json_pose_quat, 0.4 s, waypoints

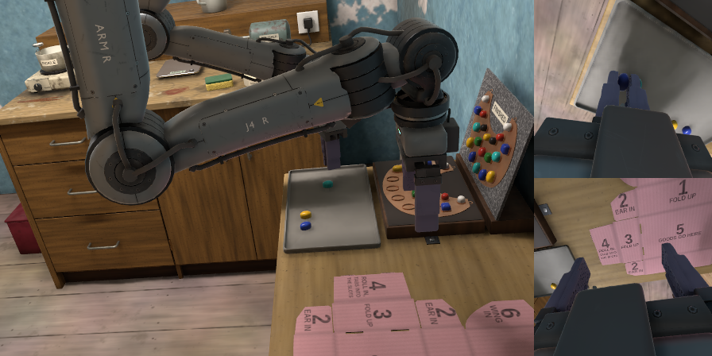R 358 -173 201, 0 0 -100, 0 -100 0, 94. L 241 252 49, 0 0 -100, 31 -95 0, 14. Base. Camera 247 -813 609, -13 87 -48, 99 7 -13
{"right": {"position": [0.358, -0.173, 0.201], "rotation": [0.000, -1.000, 0.000, 0.000], "gripper": 0.094}, "left": {"position": [0.241, 0.252, 0.049], "rotation": [0.002, 0.988, 0.155, 0.001], "gripper": 0.014}, "base": [0.000, 0.000, 0.000]}

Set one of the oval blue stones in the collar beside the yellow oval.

{"left": {"position": [0.315, 0.210, 0.070], "rotation": [0.001, 0.998, 0.070, 0.001], "gripper": 0.000}}
